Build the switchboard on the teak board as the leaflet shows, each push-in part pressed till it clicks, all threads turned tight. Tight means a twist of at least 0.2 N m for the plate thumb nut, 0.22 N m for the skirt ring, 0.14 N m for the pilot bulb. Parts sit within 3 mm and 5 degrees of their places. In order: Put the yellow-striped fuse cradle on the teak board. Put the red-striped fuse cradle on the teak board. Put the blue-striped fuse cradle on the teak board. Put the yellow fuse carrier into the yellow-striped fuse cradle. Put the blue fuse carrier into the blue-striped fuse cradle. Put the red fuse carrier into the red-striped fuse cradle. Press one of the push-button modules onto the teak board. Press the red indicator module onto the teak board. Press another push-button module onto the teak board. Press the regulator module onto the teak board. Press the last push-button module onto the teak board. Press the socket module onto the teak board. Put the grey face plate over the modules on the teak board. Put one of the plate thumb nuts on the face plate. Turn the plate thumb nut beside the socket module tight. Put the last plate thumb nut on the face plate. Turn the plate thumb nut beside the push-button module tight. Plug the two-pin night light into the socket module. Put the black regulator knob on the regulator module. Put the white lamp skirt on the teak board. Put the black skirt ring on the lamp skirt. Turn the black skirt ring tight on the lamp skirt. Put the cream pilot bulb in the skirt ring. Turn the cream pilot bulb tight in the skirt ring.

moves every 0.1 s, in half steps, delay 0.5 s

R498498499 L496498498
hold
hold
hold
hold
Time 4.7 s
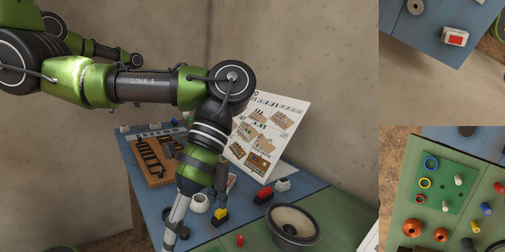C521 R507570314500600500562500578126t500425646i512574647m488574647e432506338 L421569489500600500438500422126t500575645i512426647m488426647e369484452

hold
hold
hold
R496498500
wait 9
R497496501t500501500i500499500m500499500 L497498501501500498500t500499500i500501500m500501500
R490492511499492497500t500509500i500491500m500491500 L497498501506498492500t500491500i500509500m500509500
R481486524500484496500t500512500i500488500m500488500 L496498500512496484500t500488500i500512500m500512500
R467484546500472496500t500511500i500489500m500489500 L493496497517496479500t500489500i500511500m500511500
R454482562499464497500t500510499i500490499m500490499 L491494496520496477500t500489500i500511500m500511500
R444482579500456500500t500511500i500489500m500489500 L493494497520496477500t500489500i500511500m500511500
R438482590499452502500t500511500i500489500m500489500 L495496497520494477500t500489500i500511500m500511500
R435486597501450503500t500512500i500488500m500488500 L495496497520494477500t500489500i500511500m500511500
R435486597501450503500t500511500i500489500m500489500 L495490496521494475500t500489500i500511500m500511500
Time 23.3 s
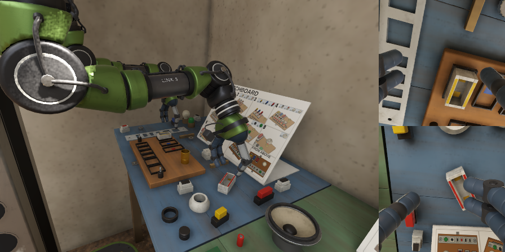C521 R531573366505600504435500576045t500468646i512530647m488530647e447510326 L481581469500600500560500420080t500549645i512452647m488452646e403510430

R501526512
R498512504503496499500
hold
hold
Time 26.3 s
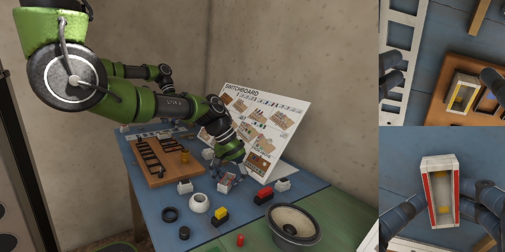C521 R535594378506599511414500551026t500479644i512522646m488522646e452510330 L481582469500600500561500421080t500549645i512452647m488452646e403510431

R417446589501528503500
R411462597501530503500
R407472599501530503500
R405484599501532503500
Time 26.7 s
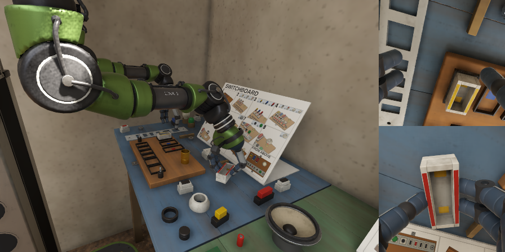C521 R532584380506599511415500553026t500479644i512522646m488522646e450510328 L481582469500600500561500421080t500549645i512452647m488452646e403510431

R404490600501532503500
R404498600504532502500
R406506601505528503500
R408518598508526502500
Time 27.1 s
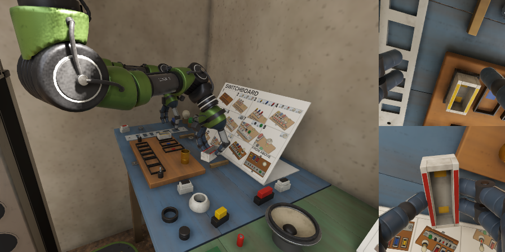C521 R521574393508599510424500565026t500479644i512522646m488522646e453510329 L481582469500600500561500421080t500549645i512452647m488452646e403510431

R412530593510524503500
R426546575504524502500
R443556557496522503500
R466558533494516504500
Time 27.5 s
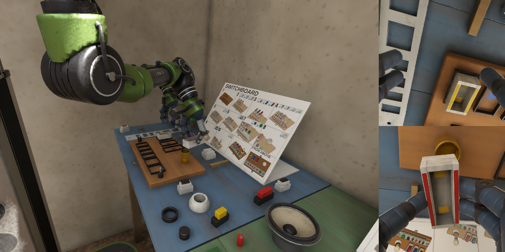C521 R506572410509599509436499577026t500479644i512522646m488522646e457510338 L481582469500600500561500421080t500549645i512452647m488452646e403510431

R483548516
R494530504
hold
R498504499
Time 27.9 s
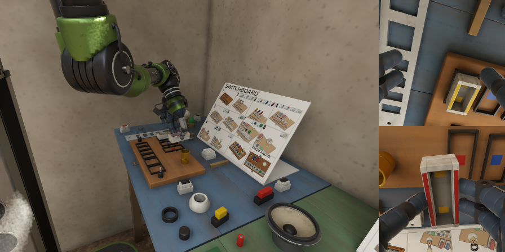C521 R492576425510599512448495585026t500479644i512522646m488522646e458508350 L481582470500600500561500421080t500549645i512452647m488452646e403510431

R499500497500500500500
hold
hold
hold
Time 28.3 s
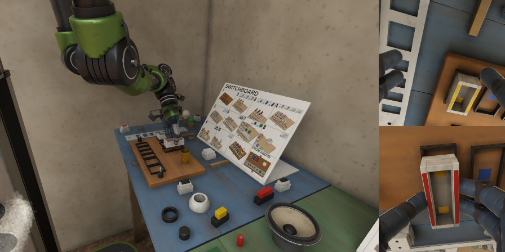C521 R488585429510599508454498589026t500479644i512522646m488522646e459506358 L481582470500600500561500421080t500549645i512452647m488452646e403510431

R499500497501500503500t500526489i500475490m500475490
R497502496
R497504496
R497506496
R499508497
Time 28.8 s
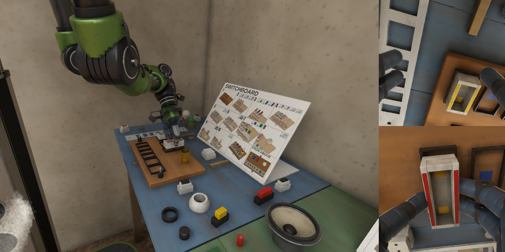C521 R488586429510599508454497589026t500479644i512522646m488522646e459506359 L481582470500600500561500421080t500549645i512452647m488452646e403510431

R499510497
R499512497
R499512497
R499512497
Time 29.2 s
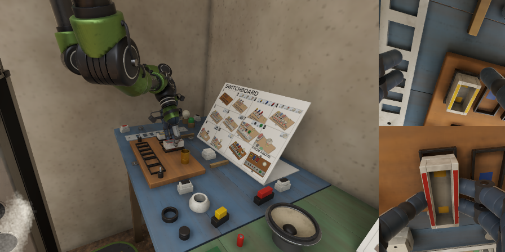C521 R488586429508599508454497589026t500479644i512522646m488521646e459506359 L481582470500600500561500421080t500549645i512452647m488452646e403510431

R499510497
hold
hold
R499498497
